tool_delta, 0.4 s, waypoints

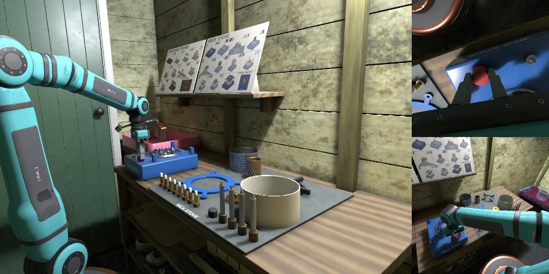R -305 292 1165, 0 100 0, -51 0 86, 31. Camera 391, -1 18 98, 100 4 0

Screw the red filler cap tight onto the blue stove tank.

R500500501501499613496
